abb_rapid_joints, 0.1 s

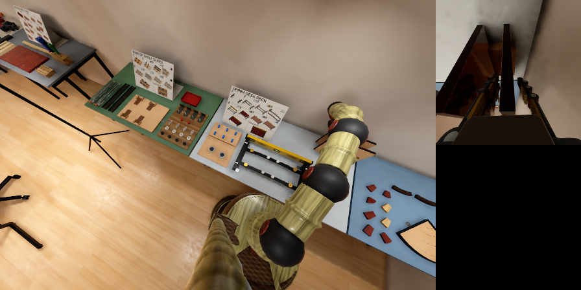R joints 12 68 14 46 -47 55 -73, 808 -331 148, -1 -61 -79, 100 0 -1, 45. Torso joints 425. Base. Camera 37 214 1054, 36 18 -92, 44 -90 0
MoveAbsJ [11.7,67.7,13.8,46.0,-47.4,54.5,-72.6], vmax, fine, tool0;
g_MoveTo 45.4;
Set_torso [425.4];
Set_base [0.0,0.0,0.0];

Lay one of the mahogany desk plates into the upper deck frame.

MoveAbsJ [12.1,68.2,14.0,45.7,-47.9,53.8,-72.4], vmax, fine, tool0;
Set_base [0.0,0.1,0.0];
